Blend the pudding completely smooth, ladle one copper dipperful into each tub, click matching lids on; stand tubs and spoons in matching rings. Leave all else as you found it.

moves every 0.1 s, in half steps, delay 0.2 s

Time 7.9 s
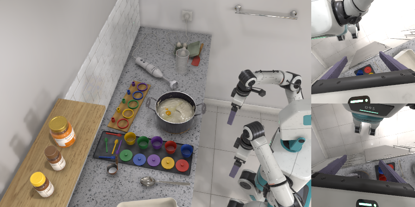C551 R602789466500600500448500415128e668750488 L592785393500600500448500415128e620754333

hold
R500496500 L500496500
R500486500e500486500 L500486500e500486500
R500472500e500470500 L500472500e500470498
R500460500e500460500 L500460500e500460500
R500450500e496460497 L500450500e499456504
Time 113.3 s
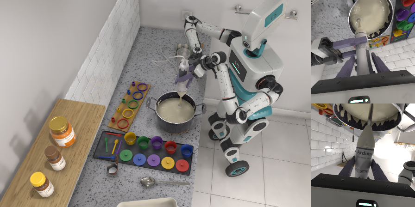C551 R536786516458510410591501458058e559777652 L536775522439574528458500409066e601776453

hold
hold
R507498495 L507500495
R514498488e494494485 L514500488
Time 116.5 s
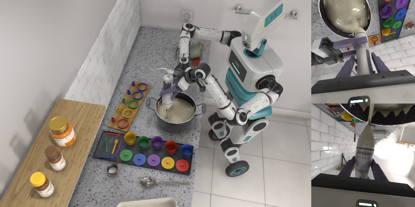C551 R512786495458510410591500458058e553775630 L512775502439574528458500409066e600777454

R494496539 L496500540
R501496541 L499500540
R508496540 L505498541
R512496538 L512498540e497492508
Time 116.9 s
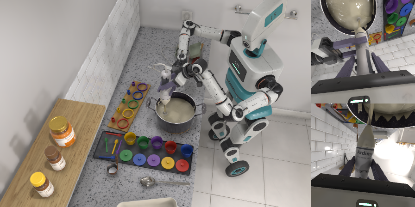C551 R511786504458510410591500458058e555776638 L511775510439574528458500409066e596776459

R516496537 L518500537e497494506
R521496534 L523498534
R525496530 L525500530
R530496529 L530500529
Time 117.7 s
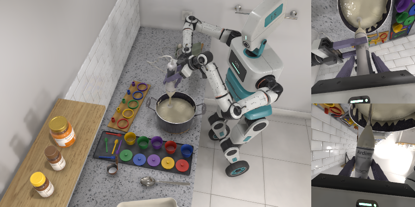C551 R521786517458510410591501458058e560776653 L521775524439574528458500409066e596775460

R542496503 L540500502
R541496499 L541498499
R540496492 L540500492
R538498488 L538500488
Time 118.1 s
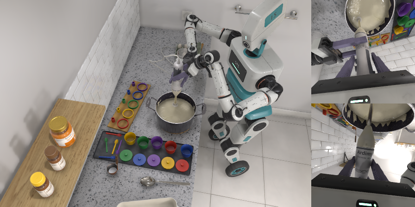C551 R530786518458510410591501458058e561776654 L529775525439574528458500409066e597776457

R531498487 L530500489
R522498489 L522500489
R511496494
R504496499
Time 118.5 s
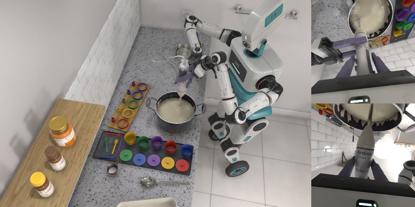C551 R536786516458510410591501458058e559776652 L536775522439574528458500409066e600777454

hold
hold
R507496495 L509500495
R514496488 L516500488
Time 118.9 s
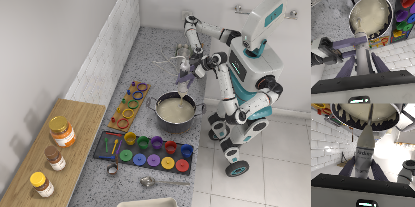C551 R537786516458510410591500458058e559776651 L536775522439574528458500409066e600777454

R522498477 L522498477
R525498470 L525498472
R524496465e486492461 L522500465
R520496465 L518500464
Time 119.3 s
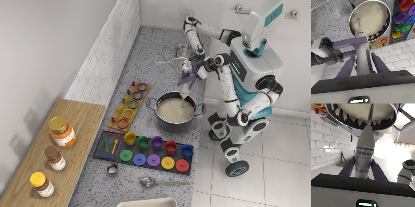C551 R540786511458510410591500458058e557776646 L540775518439574528458500409066e603778450

R512496463 L512500461
R506496461 L506500461
R501496460 L502500462
R496496461 L496500461
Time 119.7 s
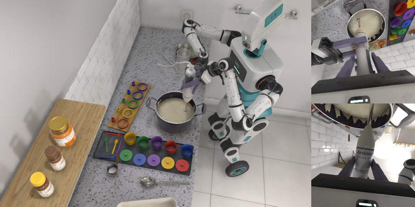C551 R543786503458511410591500458058e554775637 L543775509439574528458500409066e608780445

R492496464 L490500462
R487496466e495496467 L486500463
R481496467e497494471 L481500465
R477496468 L477498468
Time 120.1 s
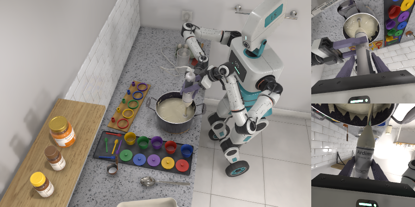C551 R541786495458511410591500458058e553775628 L541775501439574528458500409066e611782442

R472498473 L472500473
R469496479 L469500477
R466496482 L466500482
R464496486 L463498488
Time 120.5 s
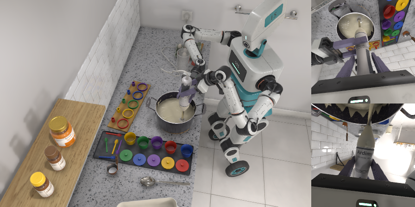C551 R535786488458511410591500458058e552775623 L535775495439574528458500409066e611782442

R461496492 L461498492
R462498500 L460498496
R461498504e501492506 L461498504
R460496510e501492506 L462498508
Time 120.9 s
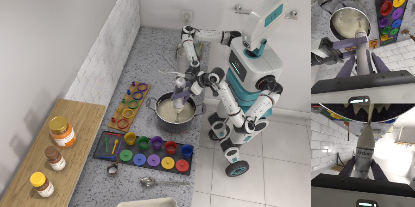C551 R527786486458510410591500458058e552776622 L526775493440574528458500409066e608781445

R463494514 L463500514
R467496519 L465500517
R468496523 L468498523
R469496527 L471498528
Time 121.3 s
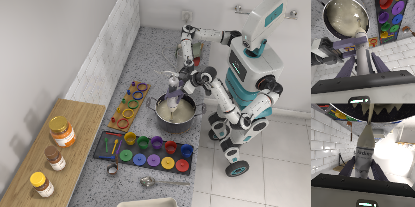C551 R519786489458510410591500458058e552775624 L518775495440575528458500409066e603779449

R474496532 L477498531
R480496535 L480498533
R486496536 L484498538
R490496537 L490498539
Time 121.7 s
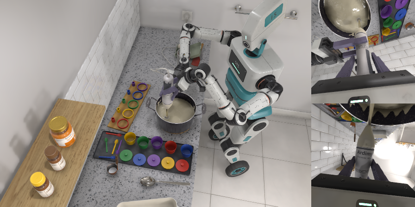C551 R512786495458510410591500458058e553775630 L512775502440574528458500409066e599777455

R494496539 L496498540e489490516
R499496540 L501500541
R508496540 L508500540
R512496538 L512498540
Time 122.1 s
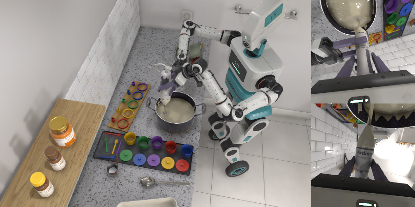C551 R511786504458510410591500458058e555776638 L511775510439574528458500409066e596776459

R516496537 L516498537
R521496536 L521500534
R525496530 L525500532
R530496527e514488529 L530500529
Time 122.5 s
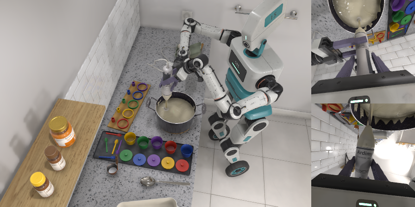C551 R514786512458510410591500458058e557776647 L514775518439574528458500409066e595776461

R535496524e514490529 L535500524
R537498520 L538500518
R539498512 L538500514
R539498508 L539498510
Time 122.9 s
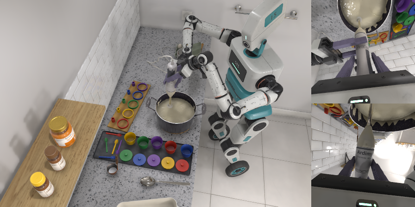C551 R521786518458510410591501458058e560775653 L521775524439574528458500409066e595776461

R542498503 L540500504
R541496499 L541500499
R540496492 L540500492
R539498486 L538500488
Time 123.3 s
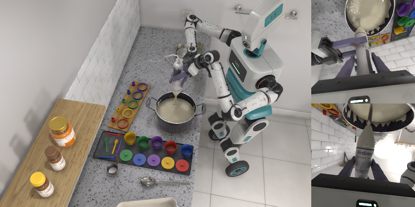C551 R530786518458510410591501458058e561776654 L529775525439574528458500409066e597777458

R531498487 L531500487
R522496489 L522498489
R511496494
L504500499
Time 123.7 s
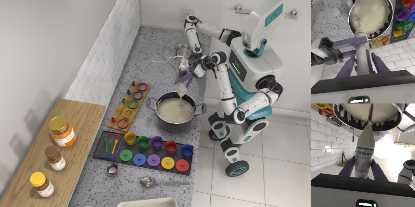C551 R536786516458510410591501458058e559776652 L536775522439574528458500409066e599778455

hold
hold
R507496495e499490496 L507500495
R516496488 L514500490
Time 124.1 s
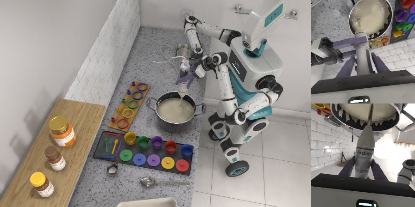C551 R537786515458510410591500458058e559776651 L536775522439574528458500409066e599778454

R524496480 L522498479
R525496472 L525498472e523502473
R524498465 L522500467e532496465
R518496462 L518500464e539488462
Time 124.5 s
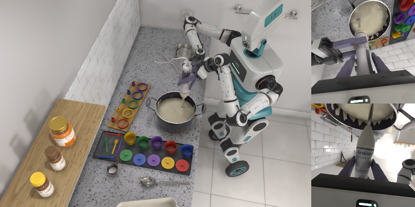C551 R540786511458510410591501458058e557775646 L540775518439574528458500409066e602779451

R512496461 L514500462
R506496462 L508498461
R502498462 L501500460
R496496461 L496500461
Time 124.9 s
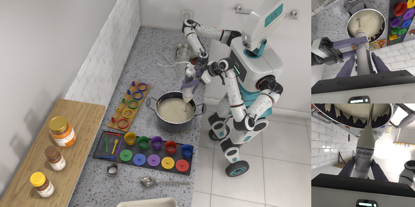C551 R543786503458511410591500458058e554775637 L543775510439574528458500409066e609778444

R492496462 L492500462
R486496463 L486500463
R481496467e497494471 L479498464
R477496470 L475498468
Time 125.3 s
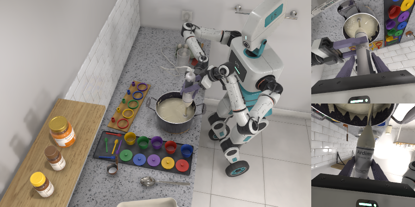C551 R541786494458511410591500458058e553775628 L541775501439574528458500409066e613780441

R472496473 L472500473
R469498479 L469500477
R466496482 L466500482
R463496488 L463498488
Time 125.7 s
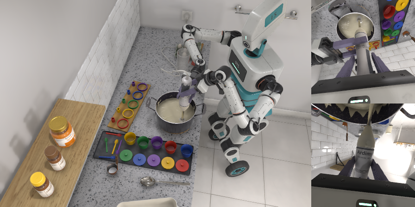C551 R535786488458511410591500458058e552775623 L535775495439574528458500409066e613780441

R462496494 L463498492
R462496498 L462500496
R461496502 L461500504
R460496508e501494506 L460498508
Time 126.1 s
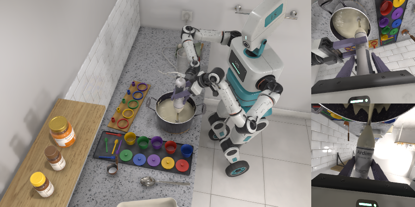C551 R527786486458510410591500458058e552776622 L526775493440575528458500409066e609779443

R461496516e502490512 L463498514
R464496521 L467498519
R468496523 L468498523
R471496528 L471498526
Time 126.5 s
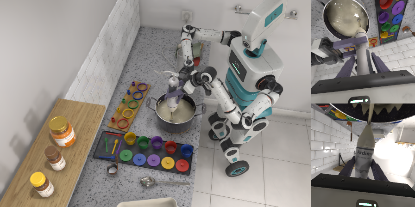C551 R518786489458510410591500458058e552775625 L518775495440574528458500409066e604778448

R477496531 L475500530
R480496535 L480498535
R484496536 L486498536
R490494539 L490498539
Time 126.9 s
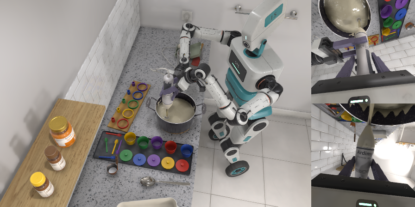C551 R513786495458510410591500458058e553775630 L512775502439574528458500409066e600776454

R496496540 L494500539
R499496540 L499500540
R506496539 L507498542
R512496538 L512498538
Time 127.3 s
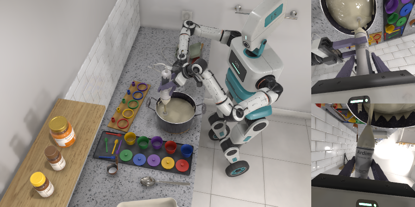C551 R511786504458510410591500458058e555775638 L511775510439574528458500409066e597775458

R516498537 L516498537e499492504
R521498534 L521498536e497492506
R525498530 L527498531e497498504
R530496527 L530500527
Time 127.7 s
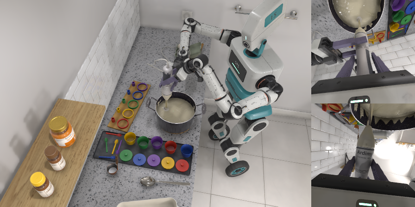C551 R514786512458510410591500458058e557775647 L514775519439574528458500409066e596774460

R533496524 L533500524
R537496520 L535500520
R540498515e510494516 L540500515
R539498508 L541500509
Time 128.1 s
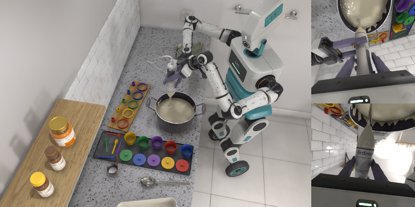C551 R521786517458510410591501458058e560776653 L521775524439574528458500409066e596774460

R540496501 L540500502
R541496499 L541500499
R542496493 L541500495
R538496488 L538500490
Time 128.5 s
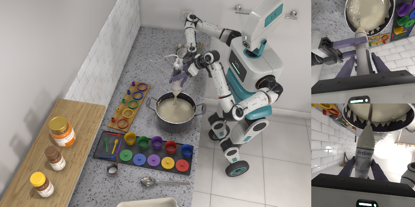C551 R530786518458510410591501458058e561775654 L529775525439574528458500409066e598775457

R531498487 L531500487
R520498489 L520500489
R511498494 L511500494
R504496499
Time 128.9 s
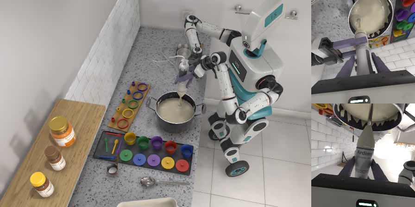C551 R536786516458510410591501458058e559776652 L536775522439574528458500409066e600776453

hold
hold
hold
hold
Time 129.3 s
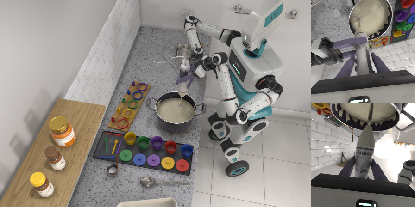C551 R537786516458510410591500458058e559776651 L536775522439574528458500409066e600776453

R507496495 L507498495
R516496488 L514498488
R524498476e490490476 L522500477
R528498468e486492463 L527500470
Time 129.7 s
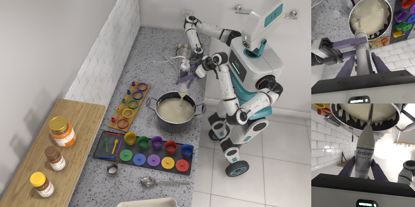C551 R538786515458510410591500458058e559776650 L538775521439574528458500409066e601776452

R524496463 L524498465
R518496462 L518500462
R510498461 L511500459
R505496458 L505500458
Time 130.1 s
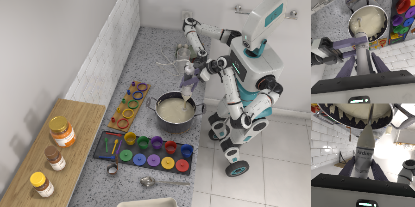C551 R543786507458511410591501458058e555775641 L542775513439574528458500409066e606778446

R501496458 L501500460
R494496461e492498460 L495498459
R488496462e496492463 L488500462
R484496463e495496467 L484500463e513500492
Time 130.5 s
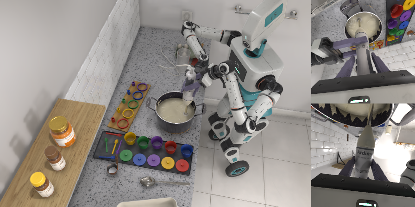C551 R542786498458511410591500458058e553775631 L542775504439574528458500409066e611780442

R479496466 L477500466
R472494471 L473498469
R467498476 L468500474
R465496480 L465500478
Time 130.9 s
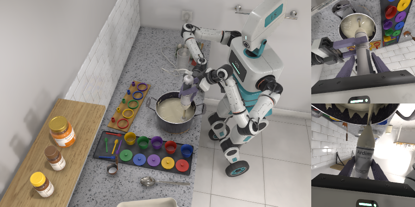C551 R538786490458511410591500458058e552774625 L537775497439574528458500409066e613781441

R464496486 L462500484
R461496490 L461498490
R460496496 L460498498
R459496501e501490504 L459498501
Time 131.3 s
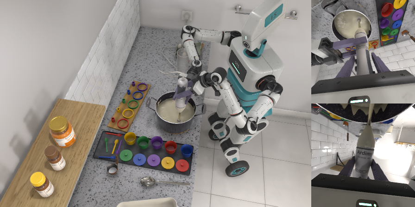C551 R529786486458510410591500458058e552775622 L529775493440574528458500409066e610780443

R460496510e501492506 L460498508
R461496516 L462498512
R462496520 L463498518
R464498524 L466500525
